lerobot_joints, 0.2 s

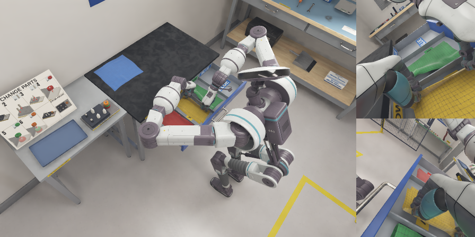R joints 130 49 -110 142 74 -40 7, 419 1 772, 0 1 -100, -1 100 1, 0, tips 19 51 153, 29 65 155, 5 56 152. L joints 117 45 -91 119 93 -51 -20, 592 -6 773, 0 -1 -100, -1 100 -1, 0, tips 21 -40 152, 31 -57 153, 7 -55 151. Torso joints 277. Base. Camera -5 928 2158, 31 -44 -84, -75 -66 7
{"right_j1.pos": 130.1, "right_j2.pos": 48.5, "right_j3.pos": -109.8, "right_j4.pos": 142.4, "right_j5.pos": 73.9, "right_j6.pos": -40.4, "right_j7.pos": 6.5, "right_grip.pos": 0, "right_thumb_x.pos": 19.3, "right_thumb_y.pos": 51.1, "right_thumb_z.pos": 153.4, "right_index_x.pos": 28.9, "right_index_y.pos": 64.7, "right_index_z.pos": 155.5, "right_middle_x.pos": 5.2, "right_middle_y.pos": 56.3, "right_middle_z.pos": 152.4, "left_j1.pos": 117.2, "left_j2.pos": 45.3, "left_j3.pos": -90.9, "left_j4.pos": 119.0, "left_j5.pos": 92.9, "left_j6.pos": -50.7, "left_j7.pos": -20.2, "left_grip.pos": 0, "left_thumb_x.pos": 21.4, "left_thumb_y.pos": -40.3, "left_thumb_z.pos": 152.4, "left_index_x.pos": 31.2, "left_index_y.pos": -57.2, "left_index_z.pos": 153.1, "left_middle_x.pos": 6.8, "left_middle_y.pos": -54.5, "left_middle_z.pos": 151.5, "t1.pos": 276.5, "forward.pos": 0.0, "left.pos": 0.0, "turn_left.pos": 0.0}

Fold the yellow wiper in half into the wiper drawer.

{"right_j1.pos": 130.5, "right_j2.pos": 49.1, "right_j3.pos": -109.7, "right_j4.pos": 142.5, "right_j5.pos": 74.9, "right_j6.pos": -40.5, "right_j7.pos": 5.6, "right_grip.pos": 0, "right_thumb_x.pos": 24.8, "right_thumb_y.pos": 81.7, "right_thumb_z.pos": 139.8, "right_index_x.pos": 28.6, "right_index_y.pos": 41.2, "right_index_z.pos": 145.2, "right_middle_x.pos": 6.8, "right_middle_y.pos": 50.8, "right_middle_z.pos": 149.6, "left_j1.pos": 117.5, "left_j2.pos": 44.9, "left_j3.pos": -90.7, "left_j4.pos": 118.9, "left_j5.pos": 92.9, "left_j6.pos": -51.0, "left_j7.pos": -19.8, "left_grip.pos": 0, "left_thumb_x.pos": 24.7, "left_thumb_y.pos": -66.7, "left_thumb_z.pos": 143.2, "left_index_x.pos": 28.8, "left_index_y.pos": -40.7, "left_index_z.pos": 145.0, "left_middle_x.pos": 7.0, "left_middle_y.pos": -51.4, "left_middle_z.pos": 148.9, "t1.pos": 276.5, "forward.pos": 0.0, "left.pos": 0.0, "turn_left.pos": 0.0}
